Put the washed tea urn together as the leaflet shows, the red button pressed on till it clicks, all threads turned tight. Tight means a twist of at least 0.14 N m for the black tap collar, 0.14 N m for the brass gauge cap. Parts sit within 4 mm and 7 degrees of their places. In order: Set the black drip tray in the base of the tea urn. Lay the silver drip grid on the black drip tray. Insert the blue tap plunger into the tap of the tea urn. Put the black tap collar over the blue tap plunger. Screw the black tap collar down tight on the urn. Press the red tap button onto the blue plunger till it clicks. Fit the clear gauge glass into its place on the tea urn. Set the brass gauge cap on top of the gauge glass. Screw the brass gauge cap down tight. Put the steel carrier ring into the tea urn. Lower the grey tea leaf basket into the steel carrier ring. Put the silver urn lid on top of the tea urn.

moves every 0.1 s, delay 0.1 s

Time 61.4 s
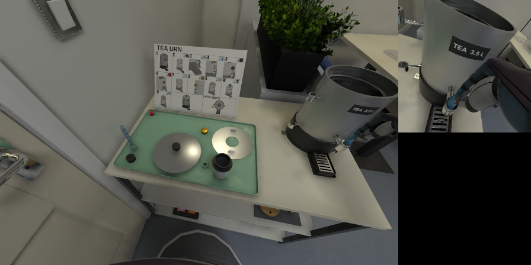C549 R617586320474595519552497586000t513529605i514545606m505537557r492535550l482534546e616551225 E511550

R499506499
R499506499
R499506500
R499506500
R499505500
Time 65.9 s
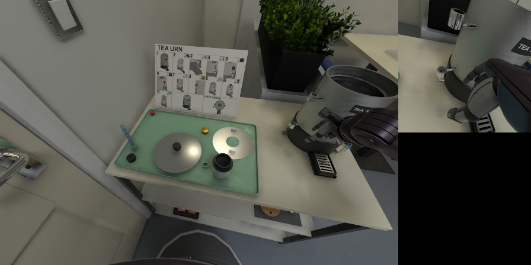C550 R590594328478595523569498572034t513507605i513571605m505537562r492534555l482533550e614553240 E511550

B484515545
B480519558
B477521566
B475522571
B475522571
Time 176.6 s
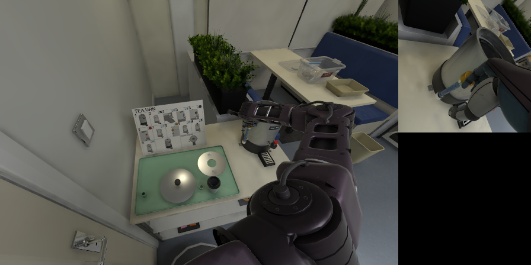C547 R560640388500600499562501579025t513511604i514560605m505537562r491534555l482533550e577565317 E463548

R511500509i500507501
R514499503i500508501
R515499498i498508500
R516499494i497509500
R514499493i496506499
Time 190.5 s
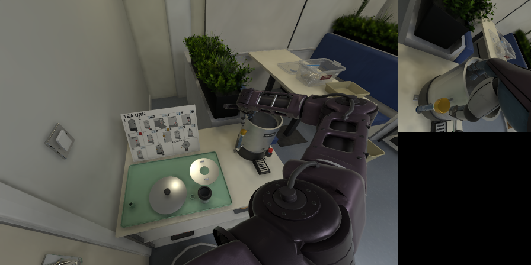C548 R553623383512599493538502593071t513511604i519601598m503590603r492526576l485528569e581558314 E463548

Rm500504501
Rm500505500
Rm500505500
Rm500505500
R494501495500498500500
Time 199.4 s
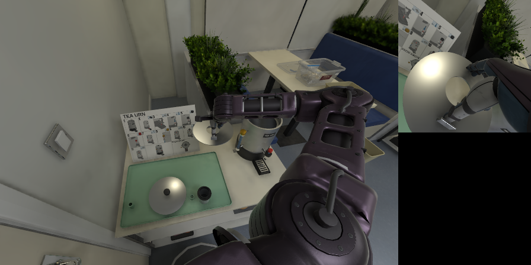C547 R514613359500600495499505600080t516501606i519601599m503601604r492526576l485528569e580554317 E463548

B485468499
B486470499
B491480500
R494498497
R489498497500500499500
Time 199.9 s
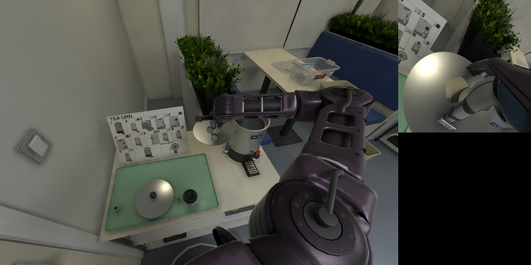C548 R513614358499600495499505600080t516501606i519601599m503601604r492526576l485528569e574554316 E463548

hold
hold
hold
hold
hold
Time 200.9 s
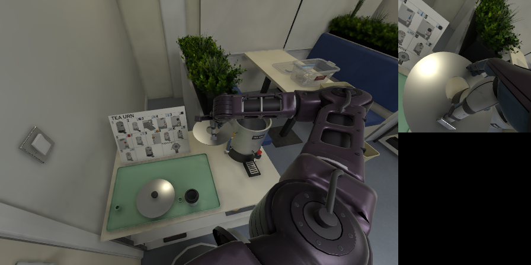C547 R514614359500600494499506600080t516501606i519601599m503601604r492526576l485528569e578554317 E463548

R509500514500507500500
R515500524500512500500
R520501531501515500500
R524502536501518500500
R527502537501519499500
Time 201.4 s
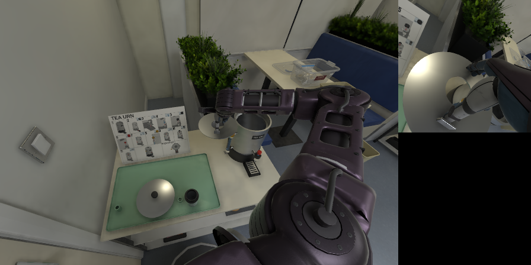C547 R522615371498600494519506598080t516501606i519601599m503601604r492526576l485528569e576554318 E463548

R528501535500520499500
R528501532500520500500
R526502529501520500500
R527502526501521499500
R526502523501521499500
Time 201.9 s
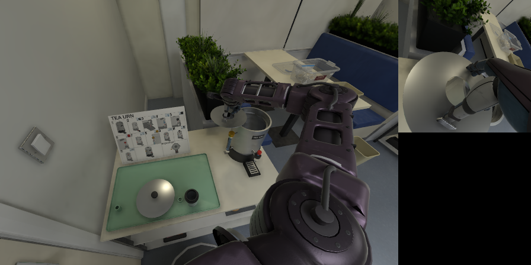C547 R536616387497600495551506586080t516501606i519601599m503601604r492526576l485528569e572555322 E463548

R526501520501520500500
R526502517501520500500e489499508
R526502514501520499500
R525501510501520499500
R524501506500520499500
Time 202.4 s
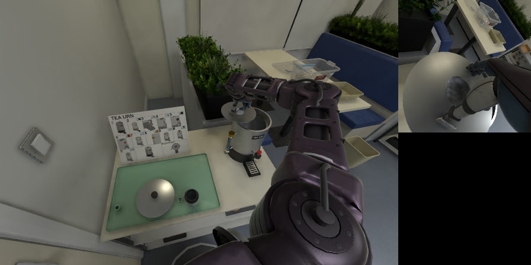C548 R547618395496600496575505566080t516501606i519601599m503601604r492526576l485528569e567555324 E463548

R525501502500520499500
R523502498501519500500
R522502495501519500500
R520502493500517500500e497499503
R517503493500515499500e497497501
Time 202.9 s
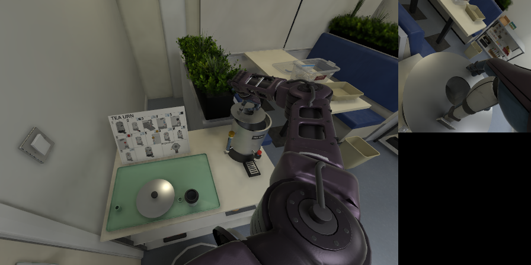C548 R560619396495600498594506534080t516501606i519601599m503601604r492526576l485528569e564556326 E463548

R514505494500512499500e496498502
R508510496500508499500e494500502
R504513497500504500500e493501504
R501509498
R500503498
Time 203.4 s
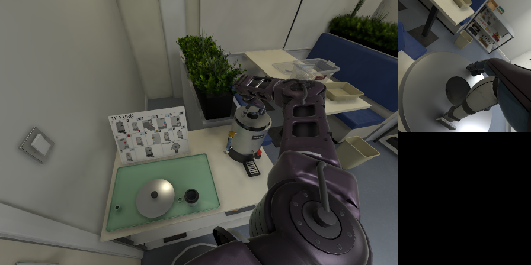C548 R564624394495600499597505522080t516501606i519601599m503601604r492526576l485528569e562556327 E463548

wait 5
R500498498
hold
hold
hold
R502500499503500498500
R503501499505500497500
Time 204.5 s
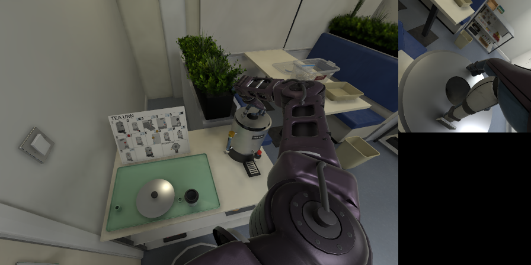C548 R565625394495600499597505522080t516501606i519601599m503601604r492526576l485528569e562556327 E463548

R503503499
R501504498
R499504498
R499503499
R499502499
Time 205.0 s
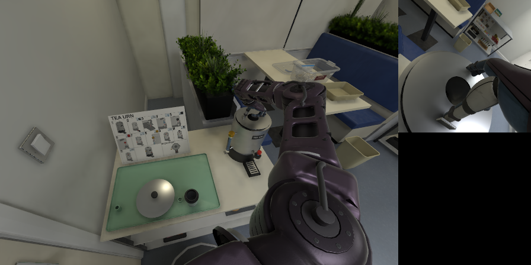C548 R566627394498600503597502523080t516501606i519601599m503601604r492526576l485528569e563557327 E463548

R500503498
R500503498
R500502498
R499500499
hold
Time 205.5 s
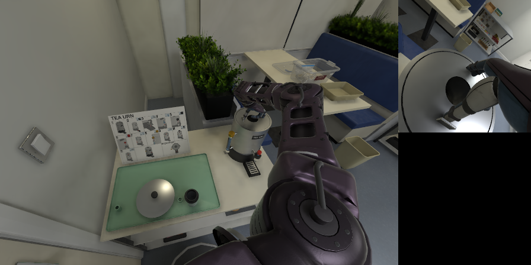C548 R566629394498600503597502523080t516501606i519601599m503601604r492526576l485528569e562558327 E463548

hold
hold
R499502498
R499506498
R499509498
R500510499
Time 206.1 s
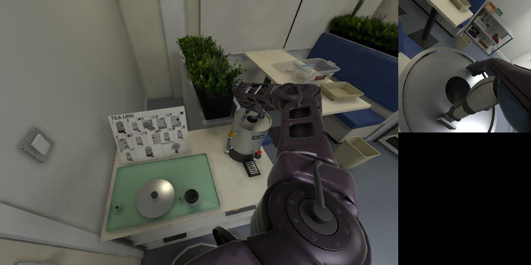C548 R566631395497600503597502523080t516501606i519601599m503601604r492526576l485528569e561559328 E463548

R500509499
R500507498
R499505498
R499504498
R499502498
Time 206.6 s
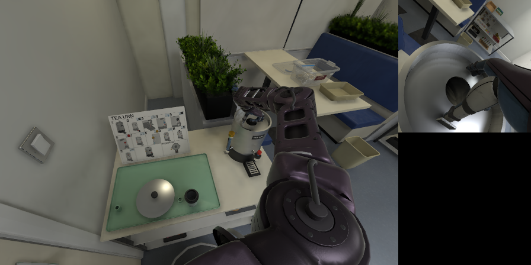C548 R566636395498600503597502523080t516501606i519601599m503601604r492526576l485528569e559561328 E463548

hold
hold
Rt505497498i499496502m500493501
Rt506503498i498492504m501490502
Rt504503498
Rt501503500
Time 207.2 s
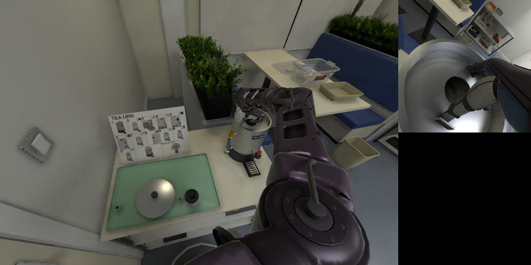C547 R566636395498600503597501523080t521501605i518594602m503594605r492526576l485528569e559561328 E463548

Rm500496501
Rm500495501
hold
hold
hold
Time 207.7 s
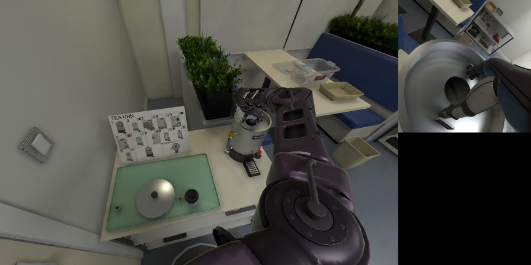C547 R566636395498600503597501523074t521504606i517592603m504590606r492526576l485528569e559561328 E463548

R499500499m500498500
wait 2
R499489498
R499476498
R497465497500498500500
R494463495500494499500
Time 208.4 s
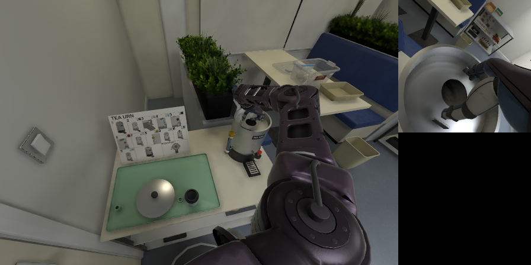C548 R565628394498600503597502524074t521503606i517592603m504588606r492526576l485528569e563558327 E463548

R486474492500488499500
R478487490500483500500
R474496488500480500500
R473498488499479500500
R474499487499479499500
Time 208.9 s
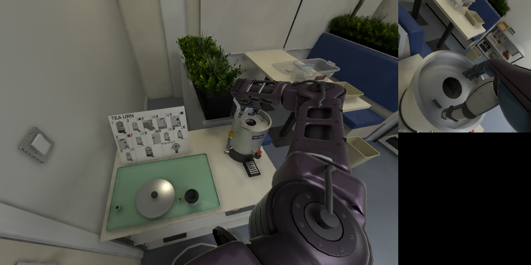C547 R556621390498600502587501549074t521503605i517592603m504588606r492526576l485528569e570555323 E463548

R474500486500479500500
R474502484500479500500
R474504482500479500500
R474506480499479500500
R474508478499479500500
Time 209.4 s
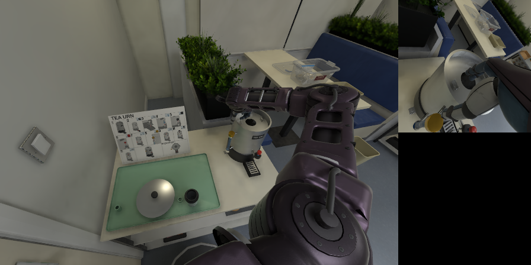C547 R543623383498600501564500577074t521503605i517592603m504588606r492526576l485528569e575555319 E463548

R473510476500479500500
R473512474500479500500e506499497
R474513472500479500500
R474514471500479500500
R474516469500479500500
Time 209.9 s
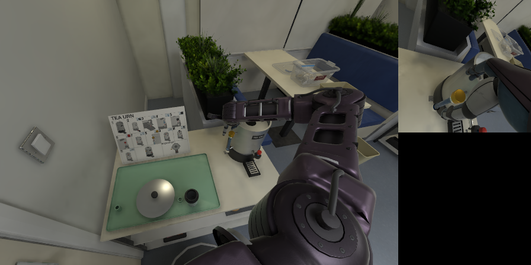C547 R531628371499600501536500593074t521503605i517592603m504588606r492526576l485528569e577555318 E463548

R473517469499479500500
R473518468499479500500
R473520467500479500500
R473522465500479500500
R473522464500479500500
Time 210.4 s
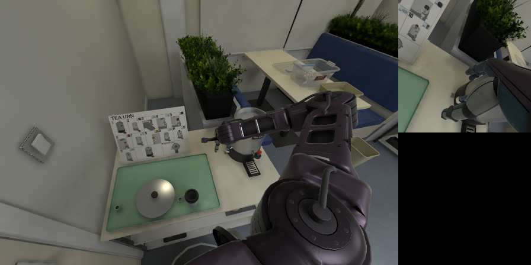C547 R517638354499600500496500600074t521503605i517592603m504588606r492526576l485528569e575559319 E463548

R473524462500479500500
R474526460500479500500
R473529458500479500500
R473529457500479500500
R474530456500479500500
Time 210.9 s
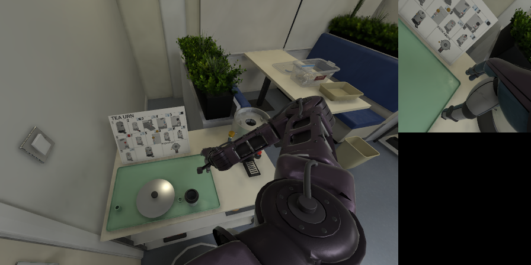C547 R504652335500600500461500592074t521503605i517592603m504588606r492526576l485528569e566567324 E463548

R476530457500481500500
R478527461500483500500
R481523467500485500500
R484519473500488500500
R488515479500491500500
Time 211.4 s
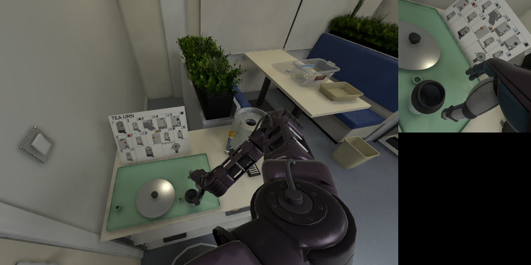C547 R494665317500600501437500577074t521503605i517592603m504588606r492526576l485528569e555579326 E463548

R493508487500494500500
R497503494
hold
hold
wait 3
R499500500
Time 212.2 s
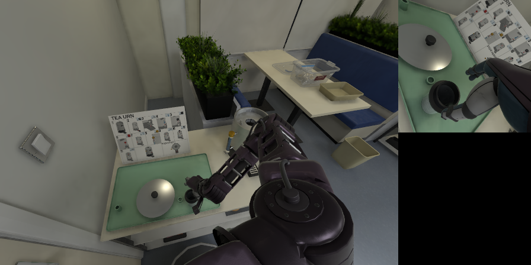C547 R492667314500600500433500574074t521503605i517592603m504588606r492526576l485528569e553581326 E463548

R499500501
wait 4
Rt499498500i501501500
Rt497494500i502499500r500500497l501500499
Rt494490499i502498501m501501500r500502489l500500493
Rt493489498i502498501r500505484l499502488
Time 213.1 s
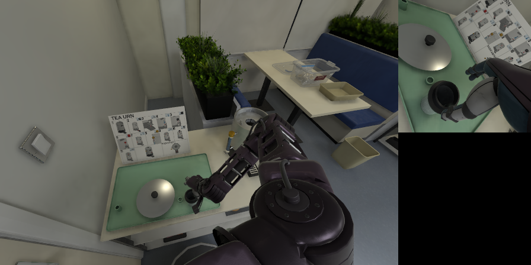C547 R492667314500600500433500574078t519499606i519591603m504588606r492527574l485528568e553581326 E463548

Rm501501500r499506486l498504485
Rl499503491
hold
Rr500500499
R499501499t500508501i500495501m500496500r500501498l500501498
R496507499t500506501
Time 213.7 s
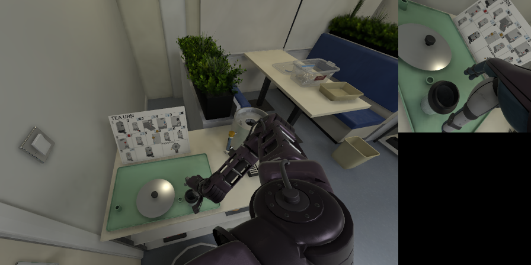C547 R492667314500600500433500574080t513490603i520589604m505589606r492532557l482531552e553581326 E463548

R493514499t500506501i500494501m500496500
R492519499i500495500m500496500
R494520499m500496500
R496517499t500502500i499500500m501500500
R499513499t500511501i500496501m500496500r500501498l500501499
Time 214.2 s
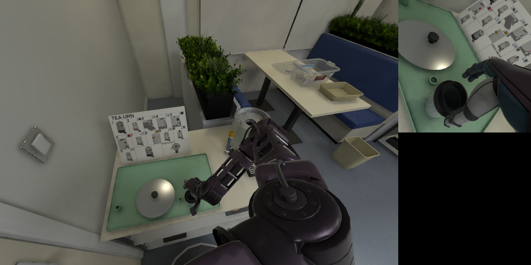C547 R490675314500600500433500574071t513498605i520580605m505582606r492533556l482532550e549587324 E463548

Rt500503501i500497501m500498500r500500499
R500502499t500508501i500494501m500494500r500500498l500500498
Rt500494499i500502499m500500499r500500501l500500501
Rm500501500
Rt500493498i500504499
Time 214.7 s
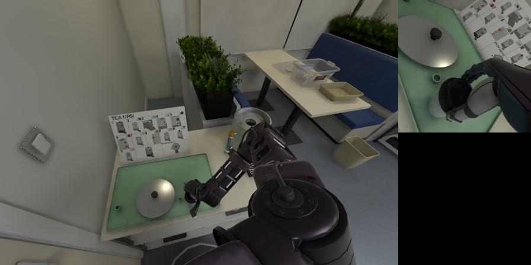C547 R490677314500600500433500574063t513502606i520577606m505579605r492534555l482533550e548588324 E463548

Rt500501499i500496500m500495500
Rt500504500m500495500
Rt500506500m500495500
Rt500506500i500496500m500495500
Rt500505500i500496500m500495500
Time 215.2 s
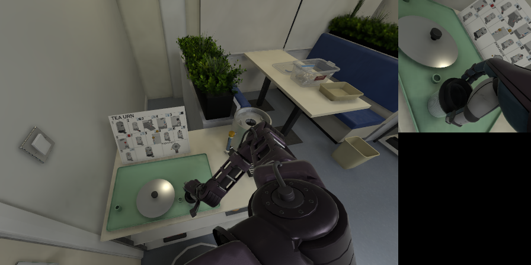C547 R490677314500600500433500574058t513503604i520575606m505575605r492534556l482533550e548588324 E463548

Rt500505500i500496500m500495500
Rt500505500i500496500m501500500
Rt500501500i500496500m500501500
Ri500501500m500499500
Rt500506500i500498500m500496500r500500499l500500499
Rt500513499i500495499m500493499r500500497l501500498
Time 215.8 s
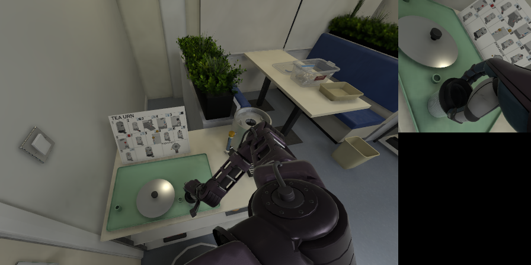C547 R490677314500600500433500574050t513508604i520570606m505570605r492534555l482533550e548588324 E463548

Rt501516498i499492499m500492498
R499498500l501500498
R500494500t501516498i499492499m500491498r500500498l500500498
R500490500r500500498
R500487499r500500498l500500498
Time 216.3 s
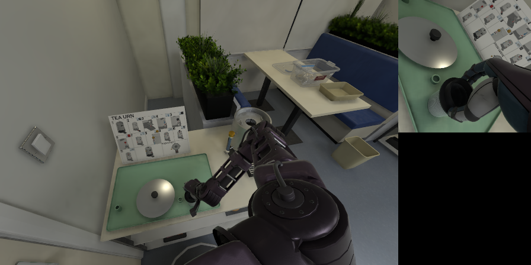C547 R490675315500600501433500574047t513509604i520569605m505569605r492534552l482533547e549587324 E463548

R500489499
R500494499r500500498l501501498
hold
hold
R501490501r500501498l500500498e502492503
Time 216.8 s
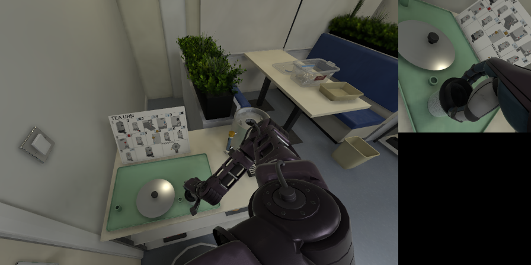C547 R490672314500600500433500574047t513509604i520569605m505569605r492534549l483534545e550586325 E463548

R503479503500501500500
R510469511500504500500
R518466518500507500500
R525463525500510500500
R529461530500511500500i500492500r499501499l500501500
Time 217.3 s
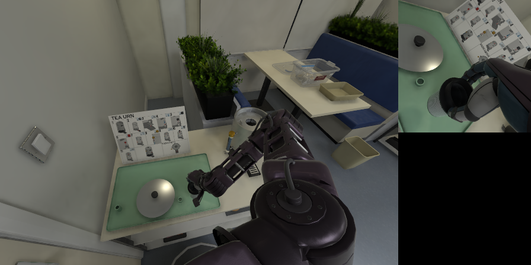C547 R497658321500600500439500579047t513509604i520569605m505569605r492535548l482534543e561574325 E463548

R531461532500512500500
R531461531500512499500
R530461531500512499500
R530460532500512500500
R530460532500512500500
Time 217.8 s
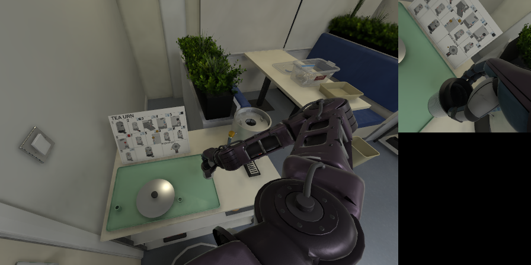C547 R512639337500600500457500590047t513509604i521569605m506569605r491535547l482535543e580559315 E463548

R530461531500512500500
R530460532500512500500
R530460532500512500500
R530460532501512499500e514496479
R529461532501512499500e511499483
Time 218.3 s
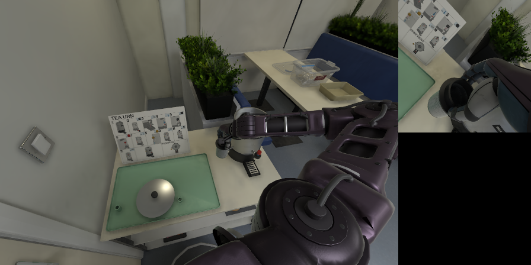C547 R528619353500600500476500597047t513509604i521569605m506569605r491535547l482535543e591554302 E463548

R530461532500512500500e508500488
R530461532500512500500e505499493
R533465534500513500500
R534471536500514499500
R537479539500515499500
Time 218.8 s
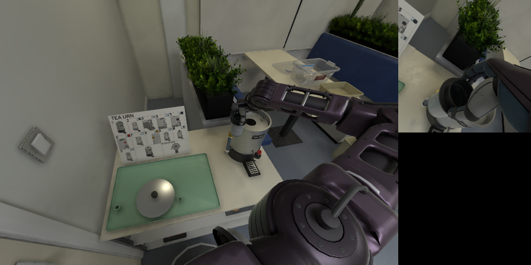C547 R544601370500600499498501600047t513509604i521569605m506569605r491535547l482535543e593553299 E463548

R538487541500515499500
R539495543501516500500
R539501542501516500500
R536507538501515499500
R530512532501512499500
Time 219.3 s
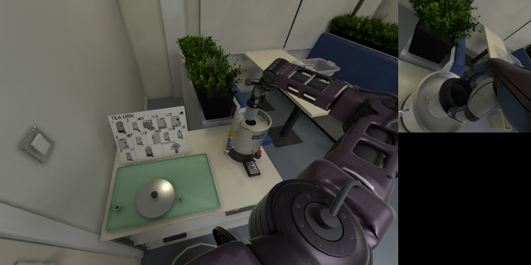C547 R563599390499600499524502597047t513509604i521569605m506569605r491535547l482535543e588552306 E463548

R518521519501508499500
R507528507
R500528500
R499521499
R499511499
